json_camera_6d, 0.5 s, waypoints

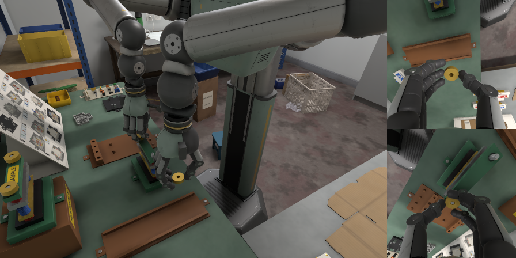R -177 14 776, -2 83 55, -29 52 -80, 25, tips 0 -20 145, 23 1 140, 0 23 148, -23 5 142. L -37 115 566, -3 82 57, 97 -11 21, 26, tips 0 22 145, 23 -20 147, 0 -21 147, -23 -20 147. Base. Camera 600, 0 -81 -58
{"right": {"position": [-0.177, 0.014, 0.776], "rotation": [0.957, 0.178, -0.230, -0.290, 0.525, -0.800], "gripper": 0.025, "thumb": [0.000, -0.020, 0.145], "index": [0.023, 0.001, 0.140], "middle": [0.000, 0.023, 0.148], "ring": [-0.023, 0.005, 0.142]}, "left": {"position": [-0.037, 0.115, 0.566], "rotation": [-0.239, -0.559, 0.794, 0.970, -0.111, 0.214], "gripper": 0.026, "thumb": [0.000, 0.022, 0.145], "index": [0.023, -0.020, 0.147], "middle": [0.000, -0.021, 0.147], "ring": [-0.023, -0.020, 0.147]}, "base": [0.000, 0.000, 0.000]}

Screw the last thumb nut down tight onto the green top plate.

{"right": {"position": [-0.176, 0.015, 0.773], "rotation": [0.958, 0.175, -0.227, -0.286, 0.521, -0.804], "gripper": 0.035, "thumb": [0.000, -0.022, 0.144], "index": [0.023, 0.010, 0.143], "middle": [0.000, 0.028, 0.148], "ring": [-0.023, 0.015, 0.145]}, "left": {"position": [-0.037, 0.115, 0.566], "rotation": [-0.239, -0.560, 0.794, 0.970, -0.111, 0.214], "gripper": 0.022, "thumb": [0.000, 0.021, 0.145], "index": [0.023, -0.019, 0.147], "middle": [0.000, -0.019, 0.146], "ring": [-0.023, -0.020, 0.147]}, "base": [0.000, 0.000, 0.000]}
